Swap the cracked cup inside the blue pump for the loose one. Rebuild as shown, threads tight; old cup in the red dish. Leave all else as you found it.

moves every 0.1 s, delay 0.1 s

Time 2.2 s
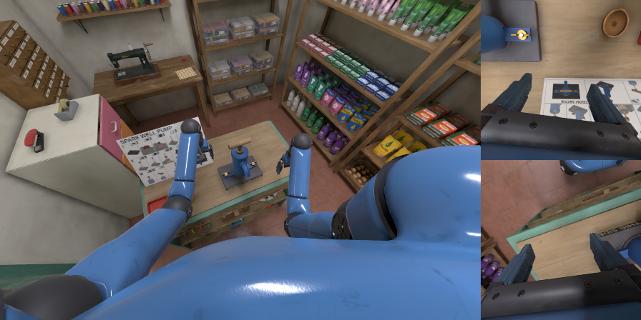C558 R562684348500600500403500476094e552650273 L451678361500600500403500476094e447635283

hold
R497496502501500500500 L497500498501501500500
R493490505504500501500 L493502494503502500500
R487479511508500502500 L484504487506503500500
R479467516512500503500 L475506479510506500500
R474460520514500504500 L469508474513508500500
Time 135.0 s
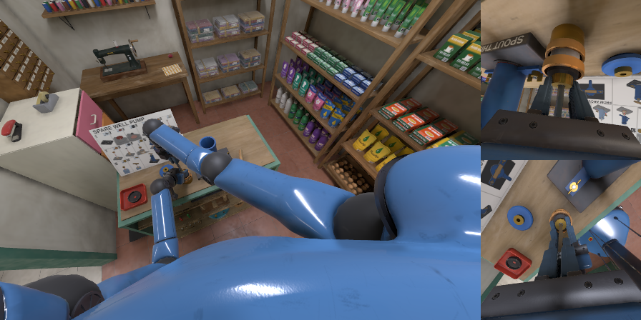C558 R420669352500600500599500489009e484601305 L421698355508571570401500511030e442651238

R500499500500449500500
R500499500500452500513
R501499499500470500500
hold
R500499499500498500500
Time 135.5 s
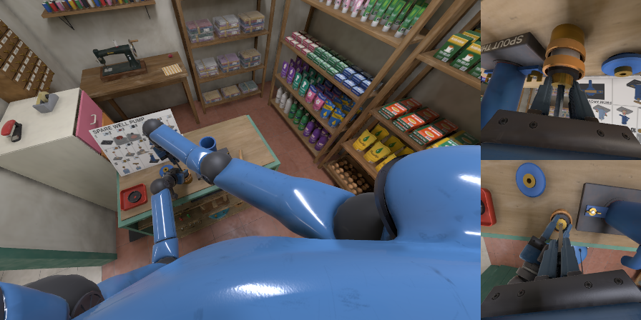C558 R420669352500600500574500567009e484601305 L421698355508571570401500511030e442651238

hold
hold
R501500500500504500500
R501499500500522500500
R500499499500541500500
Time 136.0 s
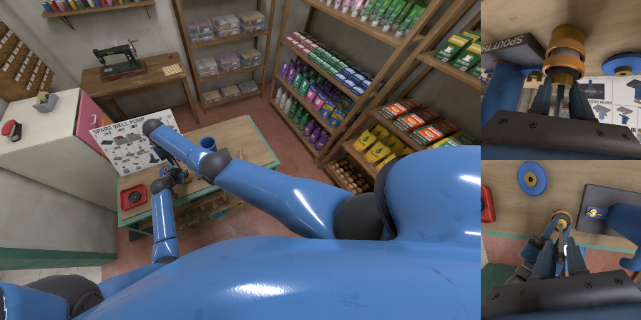C558 R420669352500600500575500566022e484601305 L421698355508571570401500512030e442651238

R500500499500550500500
R500500499500551500500
R501499499500551500500
R501499499500551500500
R501499500500551500500
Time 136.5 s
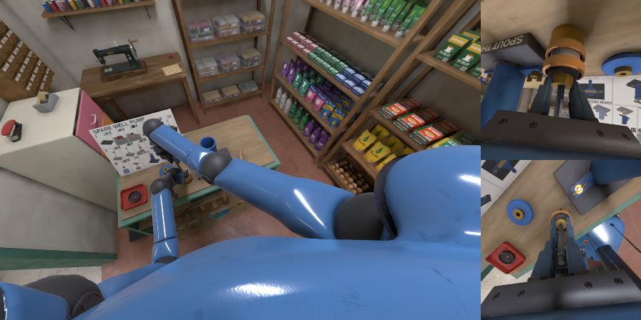C558 R420669352500600500599500483022e484601305 L421698355508571570401500512030e442651238

R500499500500551500500
R500500499500551499500
R500500499500551499500
R500499499500551500500
R500499499500551500500
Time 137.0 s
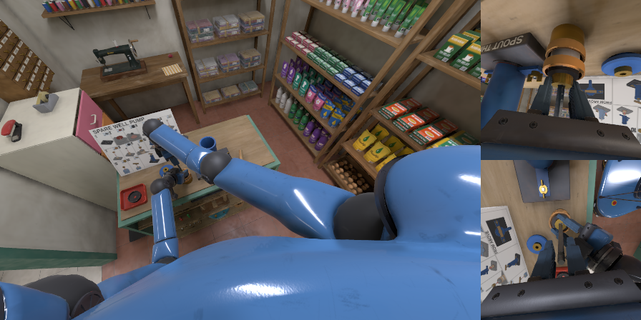C558 R420669352500600500541499409022e484600305 L421698355508571570401500512030e442651238

R501499499500551500500
R501499500501551500500
R501500500500552500500
R500499499500551500500
R500499499500551500500
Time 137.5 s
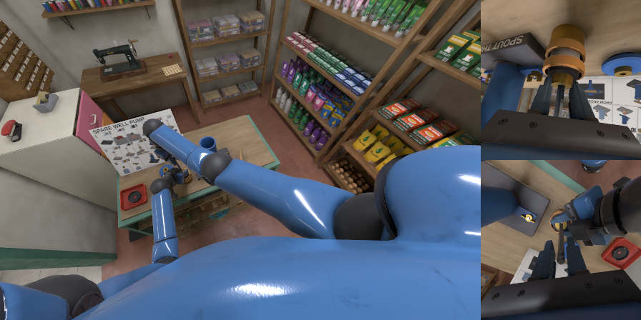C558 R420669352500600500446500416022e484601305 L421698355508571570401499512030e442651238

R500499499500551500500
R500500500500551500500
R500499500500551500500
R501499499500551500500
R501499499500551500484
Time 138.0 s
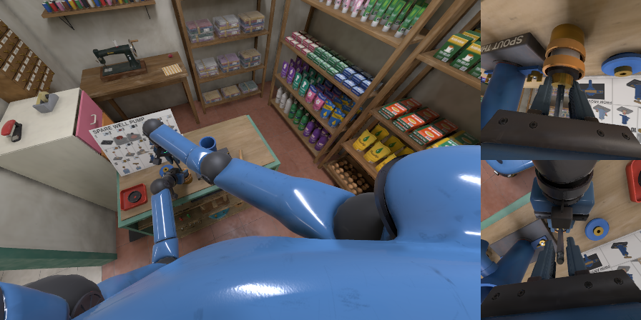C558 R420669352500600500400500498022e484601305 L421698355508571570401499512030e442651238

R500500499500551500500
R500500499500547500500
R500499499500529500500
R500499500500510500500
hold
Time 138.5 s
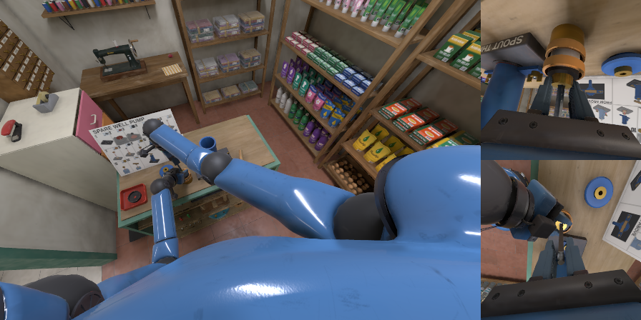C558 R420669352500600500431500572012e484601305 L421698355508571570401499512030e442651238

R501499500501500500495
R501499499500500500495
R500499500500500500495
hold
hold
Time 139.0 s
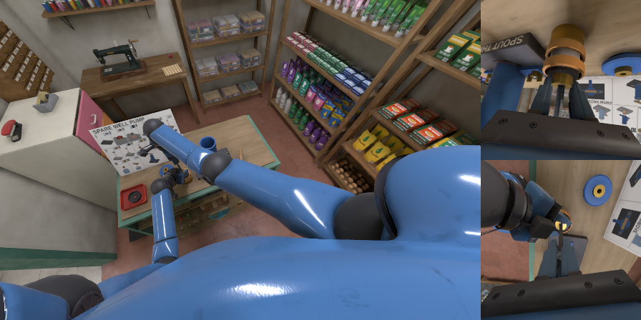C558 R420669352500600500433500574009e484601305 L421698355508571570401500511030e442651238

R500499500500478500500
R500499500500456500500
R500499499500449500500
R500499499500450500500
R500499499500449500500
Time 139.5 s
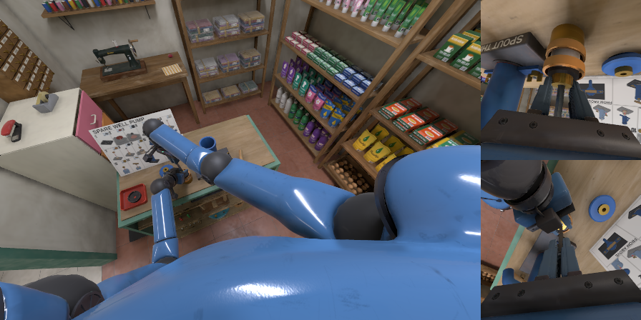C558 R420669352500600500405500530009e484601304 L421698355508571570401500511030e442651238

R500499499500449500500
R500499499500450500500
R500499499500449500500
R500499499500449501500
R500499499500450501500
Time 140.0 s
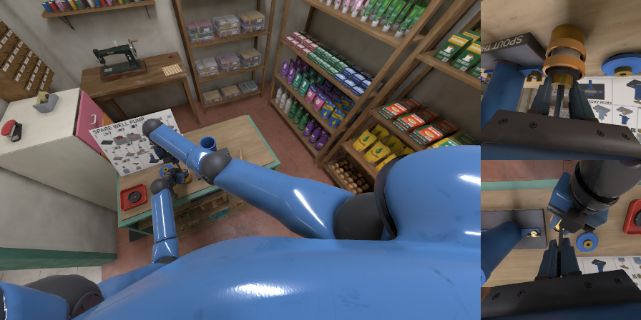C558 R420669352501600500421500439009e484601305 L421699355508571570401500511030e442651238

R500499500500449500500 L501500499
R500499500500449501500
R500500500500449501500
R500499500500449500500
R499499500500449500500
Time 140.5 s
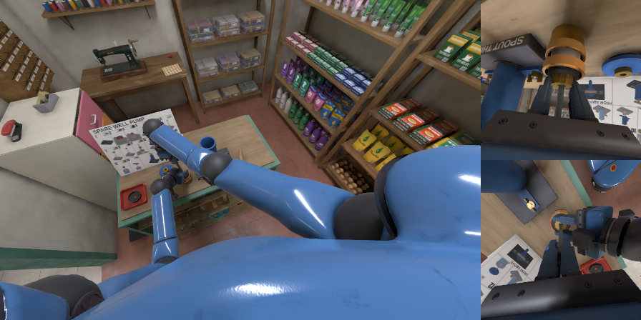C558 R421669352500600500506500400009e484601305 L421699355508571570401500512030e442651238

R499499499500450500500
R500499499500450500500
R501499499500449500500
R501499499500449500500
R501500499500453500500
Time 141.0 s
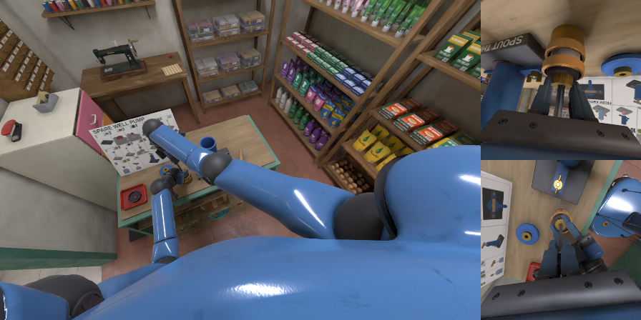C558 R420669352500600500585500448009e484601304 L421699355508571570401500511030e442651238

R500504500500471500500
R500508500500489500500 L501500500500501499500
R500509500 L501500500500507500500
L502500499500514500500
R500509500 L502500499499516499500
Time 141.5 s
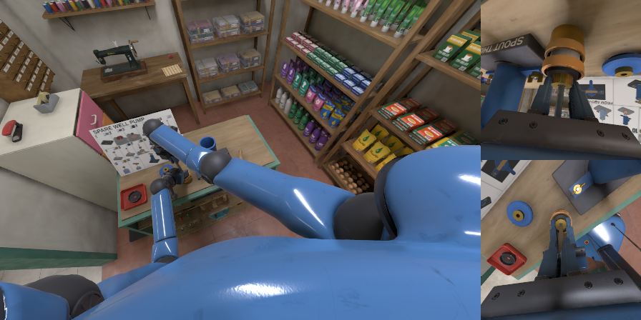C558 R420669353500600500600500491009e483600306 L420699355510571570401500515030e441651240

R500509500500500500500 L502499499500517500500
L502499499500517500500
L502499499500517500500
L502499499499518500500
L502499499499519500500
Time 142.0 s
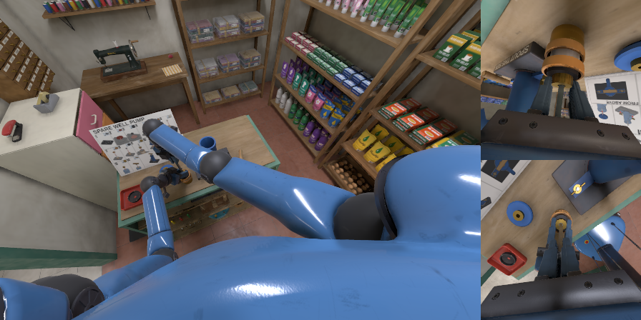C558 R420669353500600500600500490009e483600306 L421699355530570564409500543031e438650246

R501509500 L503499500500518499500
L503499500500518499500
L503500500500518500500
L503500500500517500500
L503500500500511499500
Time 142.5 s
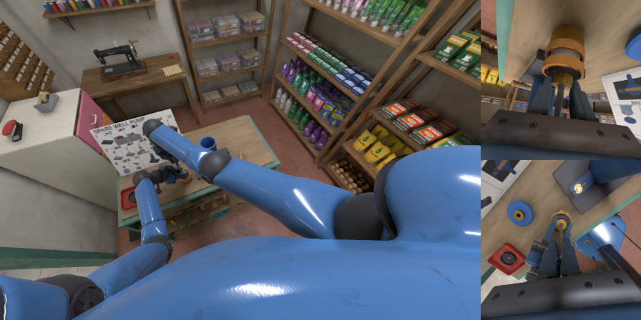C558 R420669353500600500600500491010e483600306 L421699354548571552427500568032e432648255

L502500500
hold
hold
L502500500499508500500
L502500499499515500500
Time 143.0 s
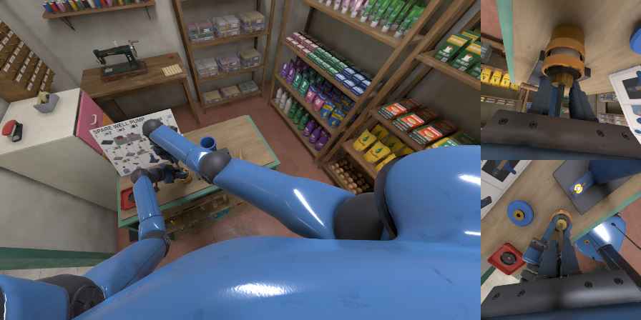C558 R420669353500600500600500491010e483600306 L422699354553571547434499575031e430647258

L502500499500517499500
L502500499500516499500
L502500500500510500500
hold
hold
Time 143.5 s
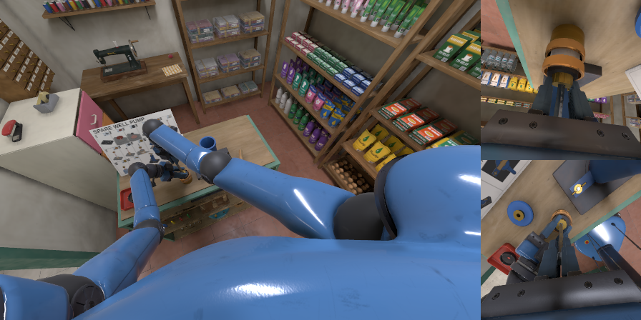C558 R420669353500600500600500491010e483600305 L422699354562571534453500588029e424642266

L502500500500502500511
hold
hold
hold
L499500502500499500500
L498501503500492500500
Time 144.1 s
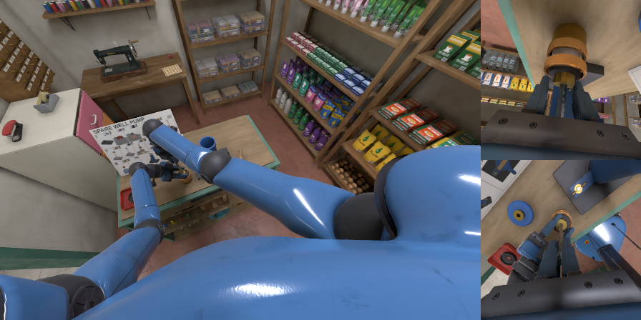C558 R420669353500600500600500491010e483600306 L423699353563571533454500589040e424642266

L498501503500486500500
L499501502500483500500
L499501502500482500500
L499501502500482499500
L498501502500482499500
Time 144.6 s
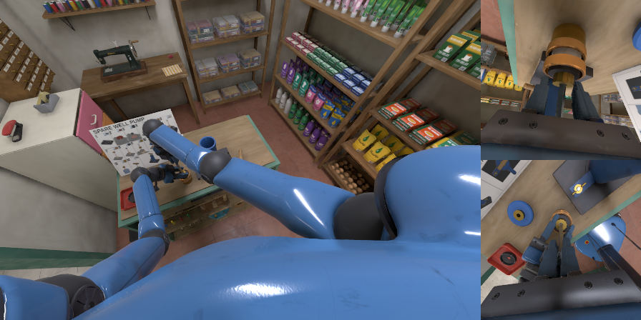C558 R420669353500600500600500491010e483600306 L422699354552571547433500574040e430647258

L498501502500482500500
L499501502500482500500
L498501502500482500500
L498501502500482500500
L498501502500482500500
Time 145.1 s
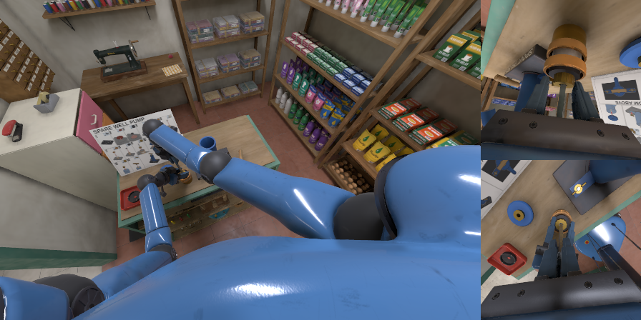C558 R420669353500600500600500491010e483600306 L421699355533571562412500547040e437650247

L498501502500482500466
L498501502500482500500
L498501502500483500500
L499500501500489500500
L501501500500496500490
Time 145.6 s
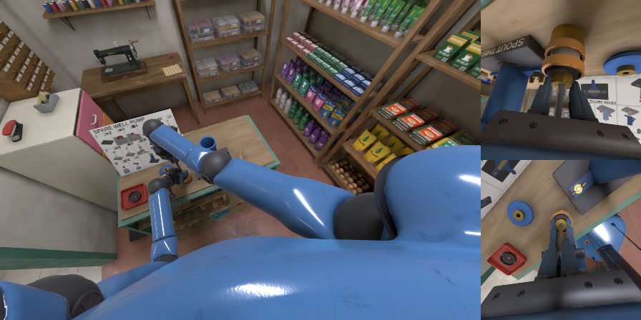C558 R420669353500600501600500491009e483600306 L420698355510571570401500515030e442651240

L501501500500500500490
L501501500499505500490
L502501500499512499500
L503501500499517499500
L503501500500519500500
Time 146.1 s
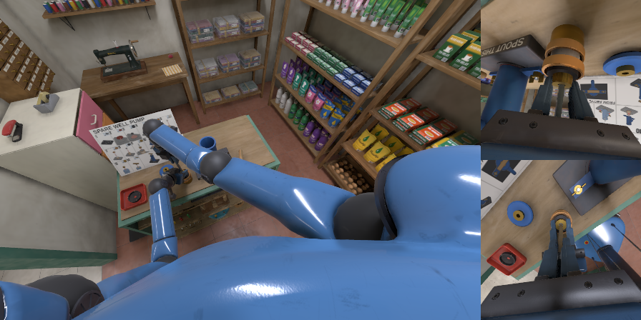C558 R420669353500600501600500491009e483600306 L420698355513571570402500519029e441651240

L503501500500521500500
L503501501500521500500
L503501501500521500500
L503501500499522500500
L503501500499517500500
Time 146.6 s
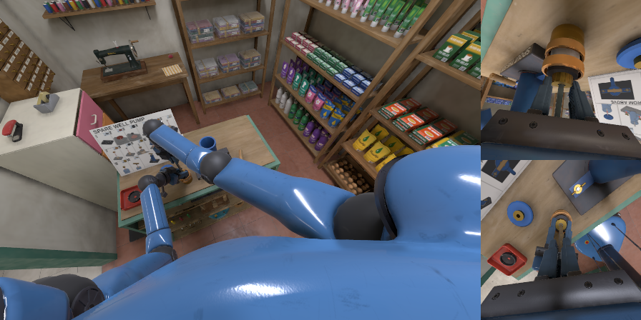C558 R420669353500600501600500490009e483600306 L421698355535571562413500549031e436650248

L502501500500509500500
hold
hold
hold
R501504500
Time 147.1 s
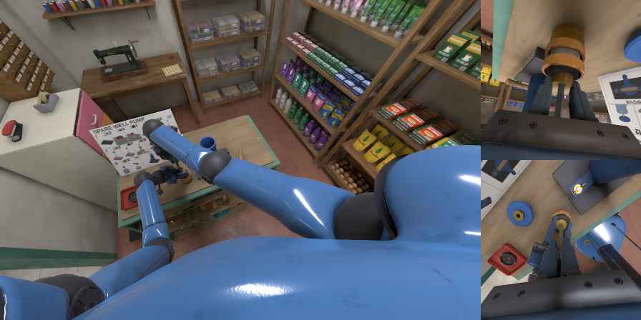C558 R420669353500600501600500491009e483600306 L421698355543571556421499561031e433649252

R501500500499499500525 L501501500500502499519
R501499500
hold
R501499499500500500500
hold
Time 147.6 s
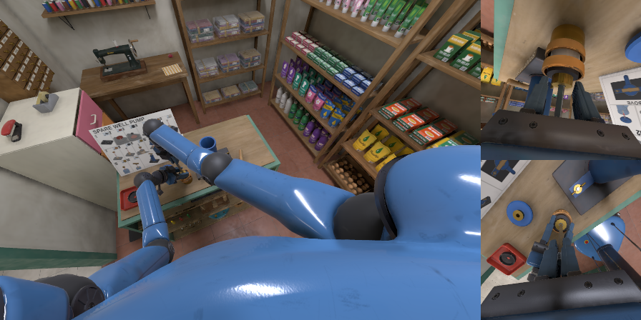C558 R420669352500600500600500491015e484601305 L422699354544570556422500562049e434649251

hold
R500499500 L499500499
R500493500 L497500496
R500486500 L494500492
R501476500 L489499485
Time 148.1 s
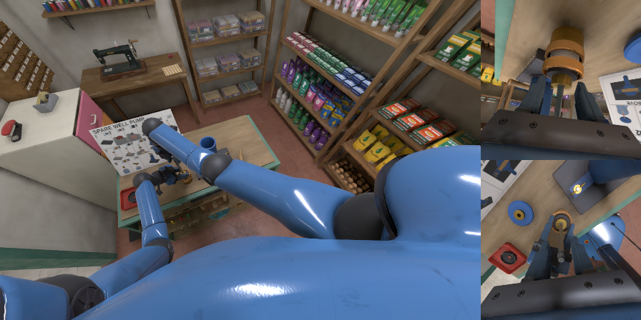C558 R420667352500600500600500491034e485602304 L421699353544570555422500562050e434649251

R501468499 L486499480
R500472499 L488500484
R500482499 L492500490
R500491500 L496500495
hold
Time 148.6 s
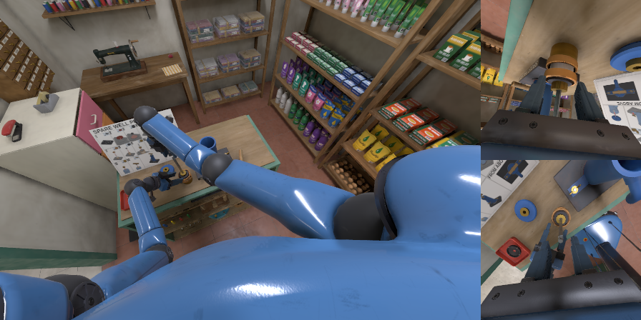C558 R420654352500600500600500491034e485602305 L415699346544570556422500562050e434650247

hold
L500500500
hold
hold
R505500505 L495501500500496500540
R512500512500499500500 L489502502500491500540
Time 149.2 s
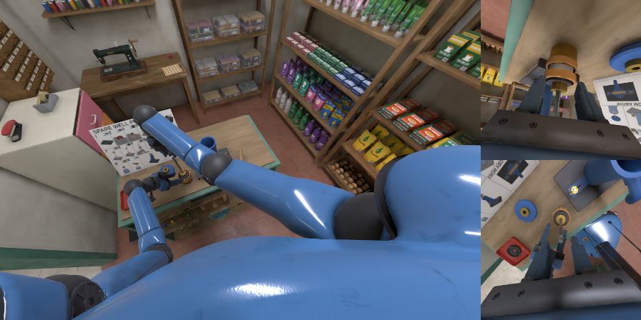C558 R420654352500600500600500491034e484602305 L415699345544570555422500563050e434650247

R523499521 L483503503500486500540
R532499529500499500500 L479503503500483500540
R536499534500498500500 L478504503500482501536
R537499534 L478504503500482501500
R537498534500499500500 L478504503500482500500
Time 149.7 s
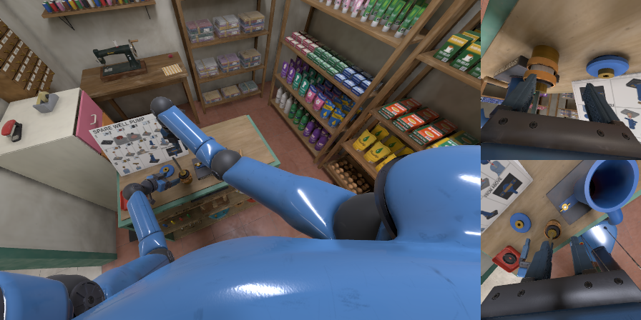C558 R434653365500600500600500493034e492605310 L405700347528571565408500540087e435650244

R538498534500498500526 L477504503500482500500
R539500532500498500500 L477505503500482500500
R541501530500498500500 L478507506500482500500
R543502528500497500500 L480512515500484501500
R544503526501497499500 L483515523500487501500
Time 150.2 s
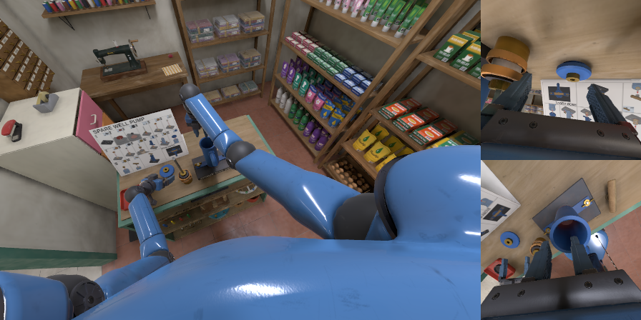C558 R455653383500600499600500496035e503606320 L393703349505571571400501507094e436650243

R545504523501497499500 L490514522500493500500
R546506520500497500500 L496511517
R545512516500497500500 L499505509
R543520511500497500500
R537529504500498500500
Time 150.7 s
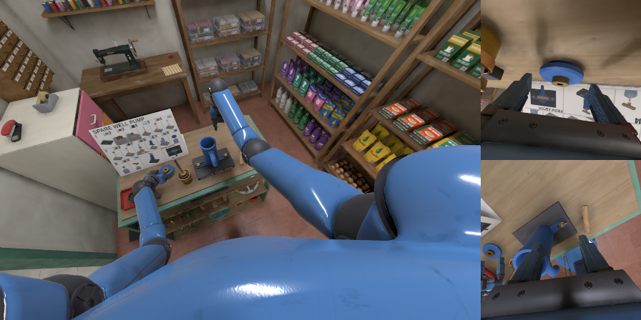C558 R481657395500600500600500502060e516611324 L388710359497571571400501495094e431648251

R531537497500498500500
R523542491
R517545487 L500500500500499500500
R515547485
R514546486500499499500
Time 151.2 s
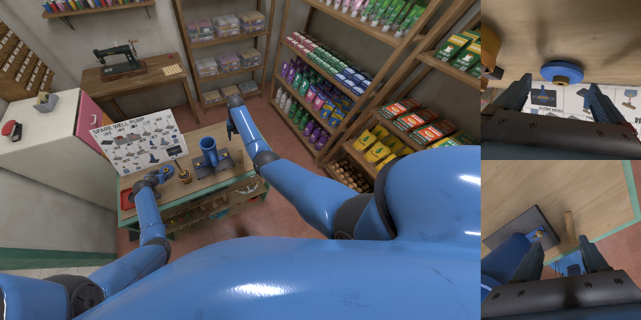C558 R496678393500600500600500506060e525622319 L388710359496571571400500494094e431648252

R511545488
R509543490
R505533494
R502520498
R500509500
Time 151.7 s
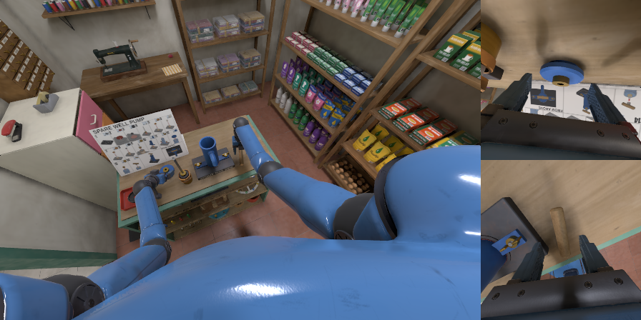C558 R502701387501600499600500507060e528628314 L388710359496571571400500494094e431648252

hold
hold
hold
R501506499 L500504505
R501513499 L499509510
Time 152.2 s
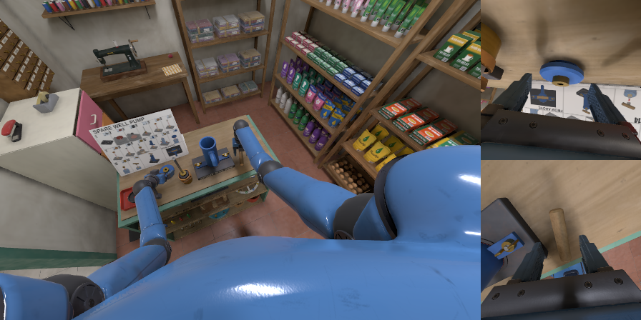C558 R502704387500600500600500507060e528628314 L388710359496571571400500494094e432648252

R501518500 L499512514
R501520500500499500460 L499513516
R500518500501499500460 L499512514
R500514500501500501460 L499509511
R500507499 L500505506
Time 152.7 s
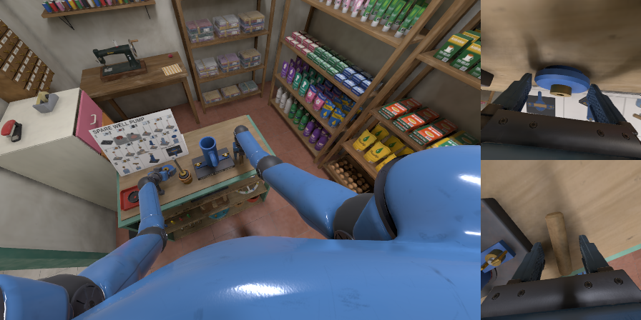C558 R502714387500600500600500507060e527624317 L387717366496571571400500494094e427645260

R500501500500500500460
R500499500500500500465
R500499499500500500474 L500499499500500500478
hold
R500500500
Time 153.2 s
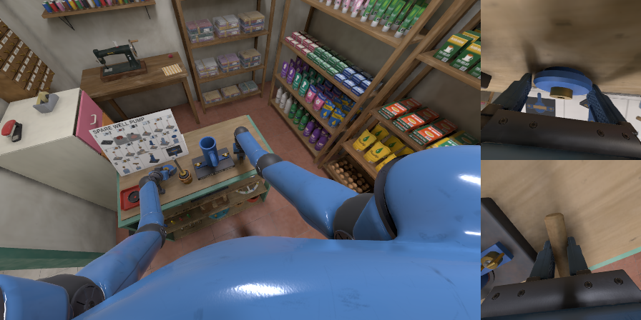C558 R502715387500600500600500507025e527623319 L387718368496571571400500494094e426644263

hold
hold
hold
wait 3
L500494500
L500486500
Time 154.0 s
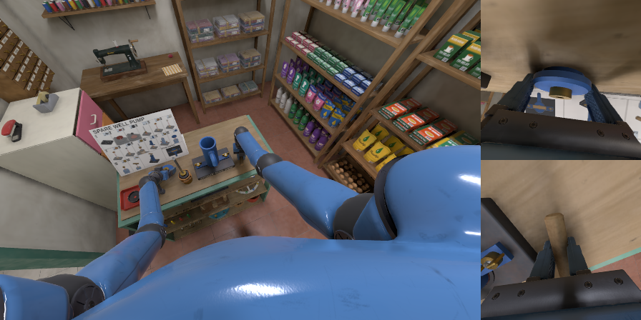C558 R502715387500600500600500507025e527623319 L387718368496571571400500494087e426644263

L500471501500501500500
L502459499500502501500
L505449497501505501500
L510446496501508500500
L512446497501510500500
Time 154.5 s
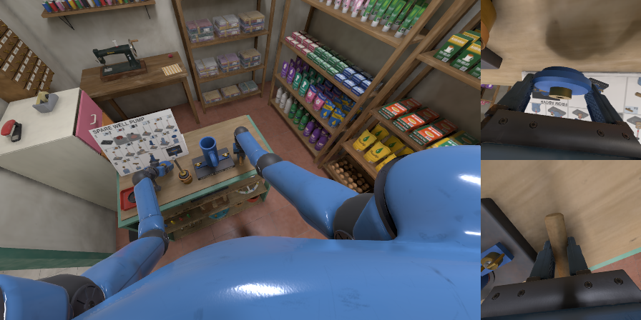C558 R502715387500600500600500507025e527623318 L389702367499571570400500498087e429646257

L513447497501512500500
L513446496501512500500
L513445496501512500500
L513446496501512500500
L514446495501512500500
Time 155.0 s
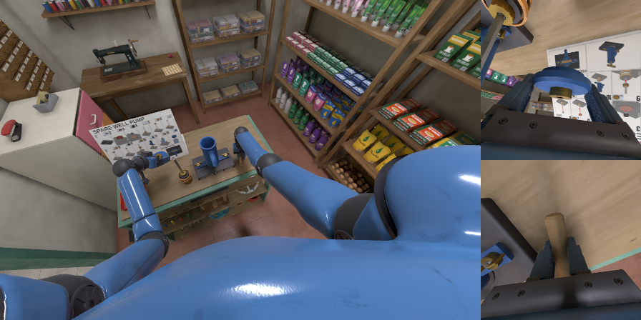C558 R502715387500600500600500507025e527623319 L396674364513571569402500519087e429646256

L519451493501511500500
L525457491501509500500
L535470487501506500500
L542482484
L539493485501502499500
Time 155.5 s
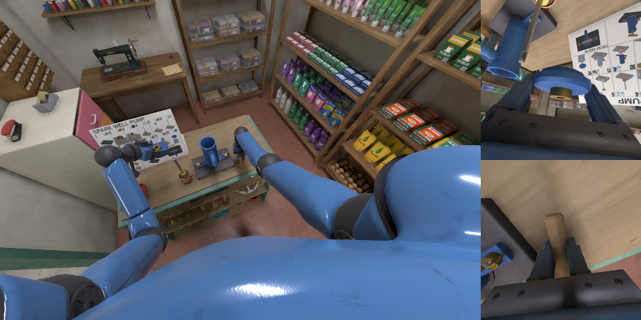C558 R502715387500600500600500507025e527623318 L408651359525571566406500535087e429646259

L530499488
L517505493
L507508497500500500500
hold
L500500499
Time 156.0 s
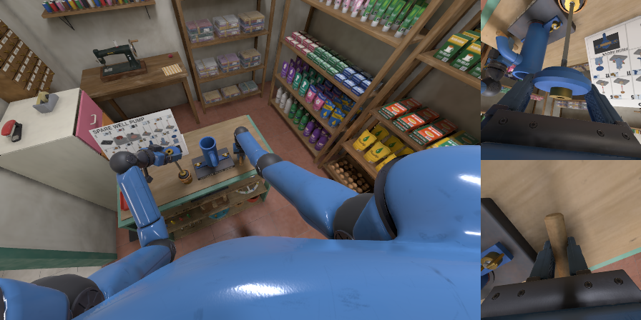C558 R502715387500600500600500507025e527623319 L421653354526571565407500537087e435649252

hold
hold
hold
hold
L500501498
L500504498
